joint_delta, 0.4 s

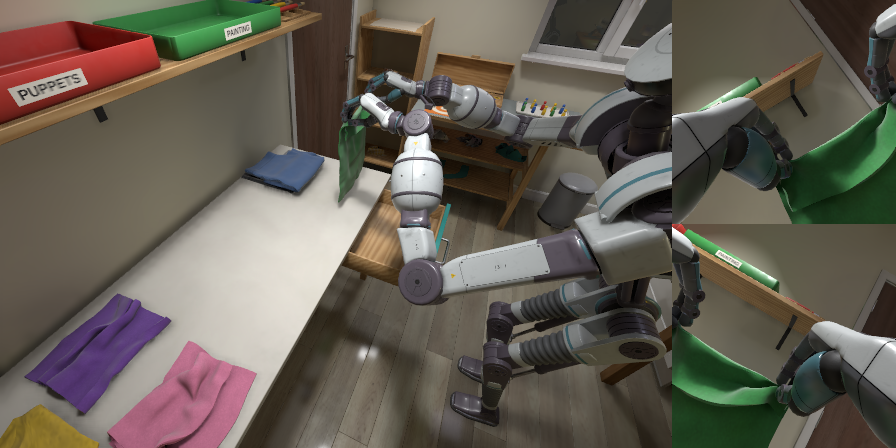R joints 55 55 -22 114 23 -36 41, 825 -319 1179, 75 15 -64, 63 11 77, 0, tips 21 51 151, 28 72 155, 5 72 155. L joints 71 12 -47 110 -15 -68 48, 823 -109 1181, 75 -13 -64, -63 10 -77, 0, tips 22 -53 151, 30 -72 155, 6 -68 153. Torso joints 480. Base. Camera 459 843 1649, 28 -68 -68, -91 -42 4

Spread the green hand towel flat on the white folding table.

R504434523516420501509499t505531485i501476490m501487494 L498538518524471556519500t504471486i499524489m501508496 B500500500
